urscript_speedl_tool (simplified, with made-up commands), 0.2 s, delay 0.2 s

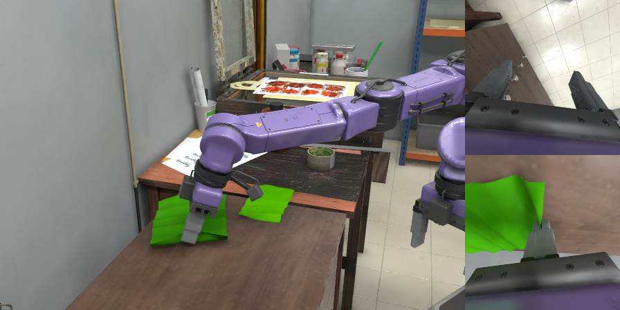R -90 518 805, -34 94 -3, 8 -1 -100, 2. L 367 511 725, 0 100 0, 58 0 -82, 94. Camera 545, -1 40 92, 100 1 0

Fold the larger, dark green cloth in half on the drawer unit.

right: speedl(in_tool([0.048, 0.146, -0.013, -0.29, 0.00, -0.22]), a=5)
right: rq_move(255)
left: speedl(in_tool([0.000, 0.000, 0.000, 0.00, 0.00, 0.00]), a=5)
left: rq_move(0)
